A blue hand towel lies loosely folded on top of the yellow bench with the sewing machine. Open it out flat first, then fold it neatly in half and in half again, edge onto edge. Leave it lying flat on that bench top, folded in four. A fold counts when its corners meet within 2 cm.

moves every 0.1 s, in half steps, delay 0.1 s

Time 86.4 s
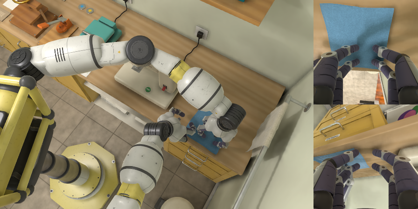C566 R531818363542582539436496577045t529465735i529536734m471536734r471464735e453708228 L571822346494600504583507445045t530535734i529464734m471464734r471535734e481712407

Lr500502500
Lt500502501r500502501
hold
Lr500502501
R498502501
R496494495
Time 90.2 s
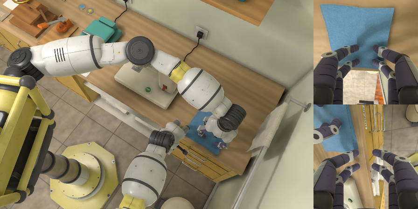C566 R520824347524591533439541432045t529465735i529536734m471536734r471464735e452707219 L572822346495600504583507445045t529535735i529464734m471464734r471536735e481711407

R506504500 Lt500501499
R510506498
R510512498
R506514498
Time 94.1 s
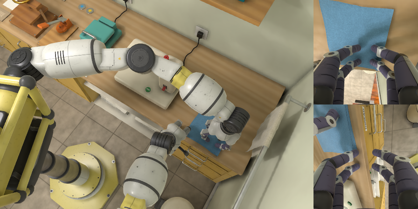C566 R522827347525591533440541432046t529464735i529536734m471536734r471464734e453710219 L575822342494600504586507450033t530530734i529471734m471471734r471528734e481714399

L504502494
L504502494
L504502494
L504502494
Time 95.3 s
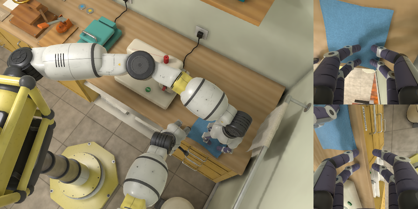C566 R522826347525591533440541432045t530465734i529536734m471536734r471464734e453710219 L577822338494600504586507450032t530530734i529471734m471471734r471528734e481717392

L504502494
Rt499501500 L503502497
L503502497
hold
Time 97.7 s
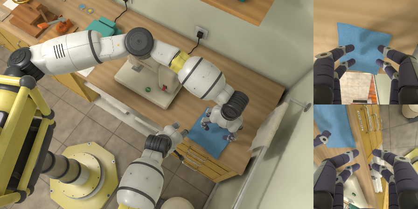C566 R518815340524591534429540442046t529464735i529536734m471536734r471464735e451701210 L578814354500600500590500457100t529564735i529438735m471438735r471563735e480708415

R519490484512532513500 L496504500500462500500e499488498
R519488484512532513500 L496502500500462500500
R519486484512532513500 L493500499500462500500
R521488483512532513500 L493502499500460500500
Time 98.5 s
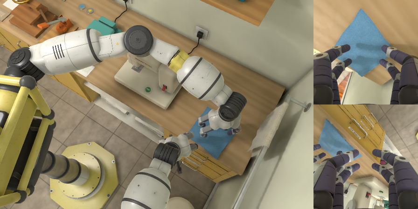C566 R527809332524589538404529493046t529464735i529536734m471536734r471464735e450701203 L576815354500600500598500518109t529568735i529432734m471432735r471568735e479705415

R521488483512532513500e496488491 L495504498500462500500
R520488485510530513500e497498488 L494504500500462500500
R519486484510530513500 L494502500500462500500
R521488483512532513500 L495502498498462501500
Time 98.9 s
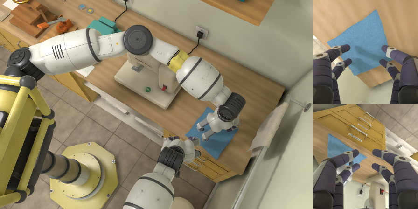C566 R531807329524589540403520515046t529464735i529536734m471536734r471464735e449700201 L575816354500600501590500543109t529568735i529432734m471432735r471568735e479703415

R519490484511532511500 L496504500500464500500
R521488483511532511500 L496502500500462500500
R519486484512532513500 L495502498500466500500
R521486483512530513500 L496504500500474500500
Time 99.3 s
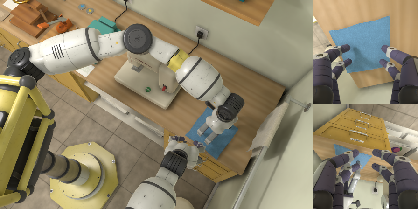C566 R536804325526587541410507542046t529464735i529536734m471536734r471464735e448699198 L574817353500600501573499568109t529568735i529432734m471432735r471568735e479702416

R518488486509528511500 L496510500501482502500
R513492490507522508500 L496514500499486503500
R509496494504514505500 L497516497498488501500
L497516499500490500500
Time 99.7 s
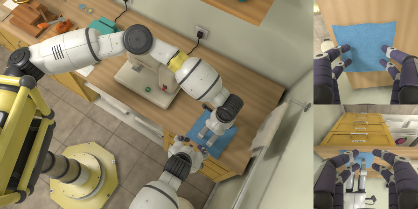C566 R538803324527587542416500554046t529464735i529536734m471536734r471464735e448698197 L573819353499600500566500575109t529568735i529432734m471432735r471568735e479703416

L496514500500492500500
L498508501
hold
L500500500500500500500
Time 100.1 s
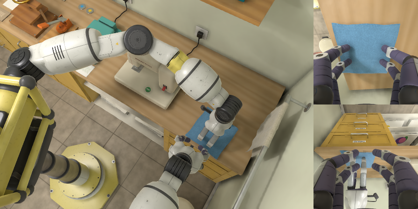C566 R538803324527587542416500554046t529464735i529536734m471536734r471464735e448698197 L573821353499600500563500578109t529568735i529432734m471432735r471568735e479704416

hold
R500500500
hold
L500502500
L500506500
L500508500
L500506500
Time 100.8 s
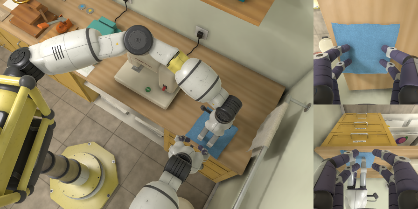C566 R538803323527587542416500554046t529464735i529536734m471536734r471464735e448698197 L573822353499600500563500578109t529568735i529432734m471432735r471568735e479704415

L500506500
hold
L500506500500502500500
L501506502500506500500
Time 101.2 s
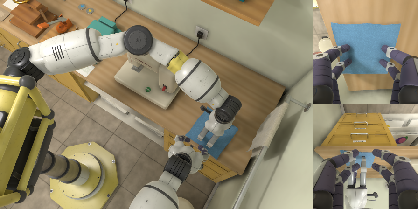C566 R538803324527587542416500554046t529464735i529536734m471536734r471464735e448698197 L573822353500600500563500578110t529568735i529432734m471432734r471568735e479704416

L500506506500512500500
L502506510500518500500
L502506514500526500500
L502506516501530502500
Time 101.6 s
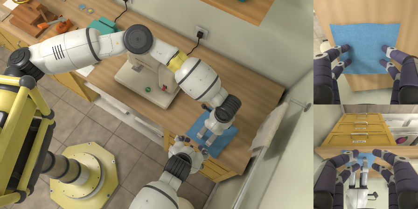C566 R538803323527587542416500554046t529464735i529536734m471536734r471464735e448698197 L573822355500600500572500569110t529568735i529432734m471432734r471568735e479705418

L504506516501530502500
L505506517500532500500r500501500
L503506518500532500500i500501501
L502506516500530500500
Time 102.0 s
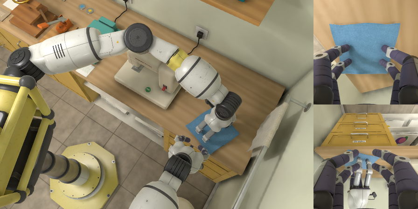C566 R538802323527587542416500554046t529464735i529536734m471536734r471464735e448698197 L574822358500600500586500551110t529568735i529432734m471432734r471567734e479706420

L501506513502532499500
L499506509502532499500
L496506506502532499500
L495508504500532500500
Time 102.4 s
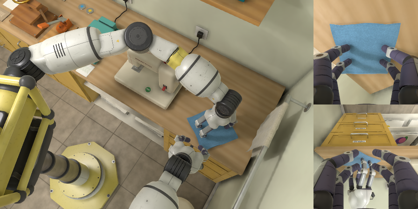C566 R538803323527587542416500554046t529464735i529536734m471536734r471464735e448698197 L574822360500600500596500527110t529568735i529432735m471432734r471568734e478707422

L493506503500532500500i500501500
L492506501502532499500
L492506501501532497500
L492508501500532500500r500499500
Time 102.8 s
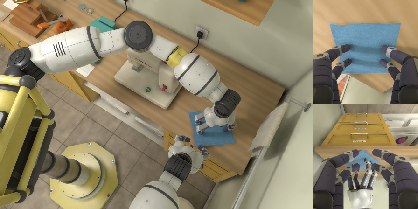C566 R538803323527587542416500554046t529464735i529536734m471536734r471464735e448698197 L572822360500600500600500506109t529568735i529433735m471432734r471569734e478707424

L493506503500532500500
L494506500500532500500
L494506500500530500500
R500500500 L493506503500530500500i500499500
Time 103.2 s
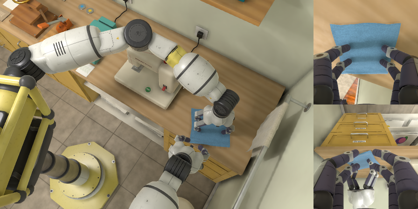C566 R538802324527587542416500554046t529464735i529536734m471536734r471464735e448698197 L571822360500600500599500484109t529568735i529433735m471432734r471568734e478708425

L493508503500532500500
L493508503500532500500
L492506501500532500500r500499500
L492506501500530500500
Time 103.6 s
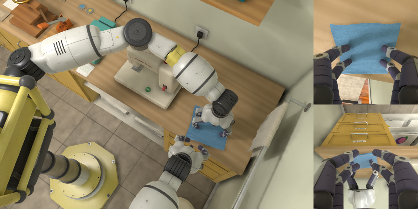C566 R538802323527587542416500554046t529464735i529536734m471536734r471464735e448698197 L570822361500600500592500461110t529568735i529432734m471432734r471568734e477708427

L493506503500526500500
L494508502500522500500r500498501
L496506502500516500500
L498506501500510500500
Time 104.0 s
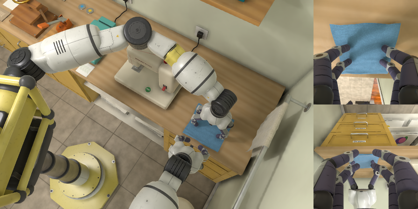C566 R538802323527587542416500554046t529464735i529536734m471536734r471464735e448698197 L569822361500600500585500447110t529568735i529432734m471432734r471568735e477708429

L498508501
hold
Lr500499500
hold
L499506503m500500501
R506502504 L498496501
R512504513 L499484503t500494500i500506500m500506500r500494500
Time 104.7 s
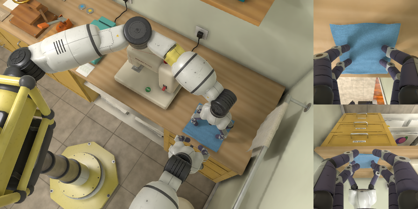C566 R538803323527587542416500554046t529464735i529536734m471536734r471464735e448698197 L568822361500600500584500446110t529568735i529432734m471432735r471567735e477708429

R516508519 L502478506t500488500i500512500m500512500r500488500
R521508524 L506478509t500488500i500512500r500488500
R527510528 L506488510t500488500i500512500m500512500r500488500
R530512531 L507496512t500488500i500512500m500512500r500488500
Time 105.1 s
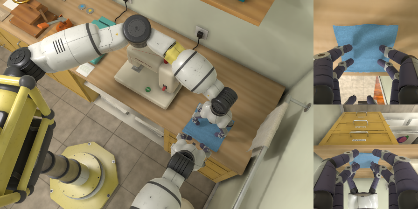C566 R542804328526587542416500554046t529464735i529536734m471536734r471464735e450702203 L569818362500600500584500446087t529556735i529443735m471443735r471556735e477706430

R529514534 L507500512t500488500i500512500m500513500r500488500
R531512533501500497500 L507500512t500488500i500512500m500513500r500487500
R528514532 L506500510t500495500i500512500m500512500r500489500
R528514532 L506500510t500493498i500510498m500510497r500490497
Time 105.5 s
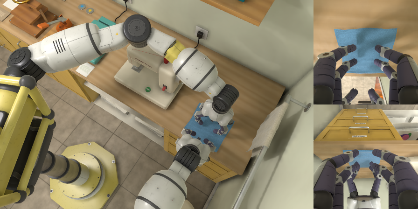C566 R549807335526587542415499553046t529464735i529536734m471536734r471464735e452708213 L571818365500600500584500446054t529540735i529460735m471460735r471539735e477707430

R527514530 L507500512t500496500i500504500m500504500r500496500
R524514527 L507500512t500493498i500509497m500510497r500490497
R522512521 L507500512t500486496i500519494m500520494r500480494
R518512518 L506500510t500497499i500504499m500504499r500496499
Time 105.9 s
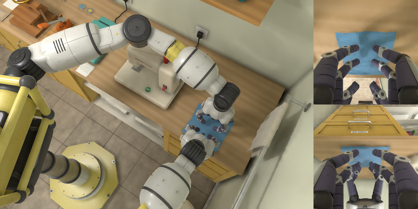C566 R554810341526587542415499553046t529464735i529536734m471536734r471464735e453713222 L572818367500600500584500446040t529534733i529468733m471469733r471531733e477708431

R515514520 L506498510t500505502i500492503m500491503r500509503
R514516518 L506500510
R514516518 L507502512
R514516518 L507504512
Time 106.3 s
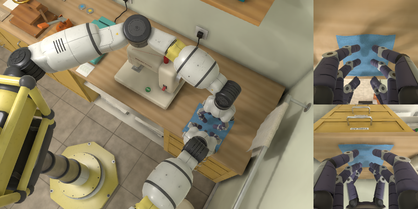C566 R557813344526587542415499553046t529464735i529536734m471536734r471464735e453717228 L573818369500600500584500446044t529535734i529465734m471466734r471534734e477708431

R513516516 L507506512
R513514516 L506510510
R510512513 L503516507
R509510511 L502516506
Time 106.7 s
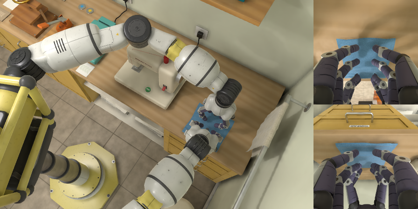C566 R560816348526587542415499553046t529464735i529536734m471536734r471464735e453721234 L575820372499600500584500446045t529535734i529465734m471465734r471535734e477710431

R505506507 L502510504
hold
L500500500
hold
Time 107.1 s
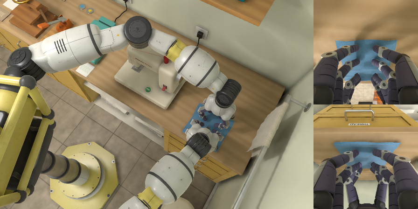C566 R561817349527587542416500554046t529464735i529536734m471536734r471464735e453722235 L575821372500600500584500446045t529535734i529465734m471465734r471535734e477710432

R500502500 L500502500502498499500
R501510502 L500508500
R499518503 L501512497500496500500
R499520503 L501512497
